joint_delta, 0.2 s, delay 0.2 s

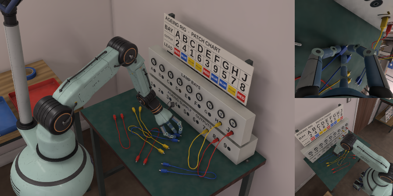R joints -11 60 97 90 -38 20, 564 -41 780, 35 -55 -76, -36 -83 43, 22, tips 0 -17 145, 17 10 146, -18 11 146. Torso joints 312. Base. Camera -318 -1074 2090, 44 64 -63, 82 -57 0

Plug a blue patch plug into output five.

R505513490493502503494t500500502i496498500m503498501 B500500500
